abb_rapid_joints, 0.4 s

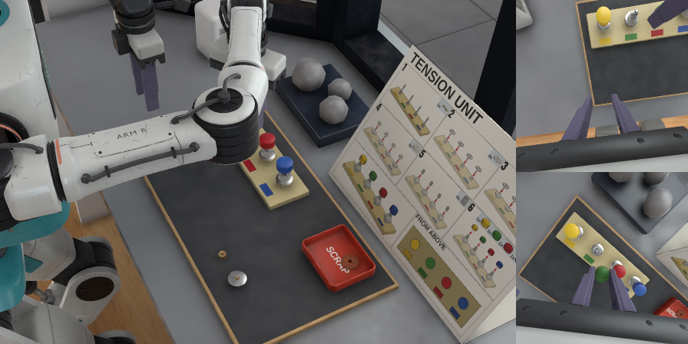R joints 91 3 -94 73 -88 86 -151, 483 43 109, 1 1 -100, 66 -75 0, 29. L joints 99 46 -99 133 -87 84 -85, 316 155 123, 0 0 -100, 14 -99 0, 42. Torso joints 284. Base. Camera 164 -927 1066, 22 64 -73, 95 -32 1
T_ROB_R: MoveAbsJ [91.2,2.5,-93.7,72.9,-88.1,86.2,-150.9], vmax, fine, tool0;
T_ROB_R: g_MoveTo 28.8;
T_ROB_L: MoveAbsJ [98.9,46.4,-98.6,133.3,-87.1,84.3,-85.5], vmax, fine, tool0;
T_ROB_L: g_MoveTo 42.0;
Set_torso [283.7];
Set_base [0.0,0.0,0.0];

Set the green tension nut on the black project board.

T_ROB_R: MoveAbsJ [91.7,19.4,-95.2,94.5,-88.5,85.1,-133.3], vmax, fine, tool0;
T_ROB_R: g_MoveTo 24.9;
T_ROB_L: MoveAbsJ [96.2,37.2,-99.0,115.6,-88.0,83.1,-93.9], vmax, fine, tool0;
Set_torso [290.8];
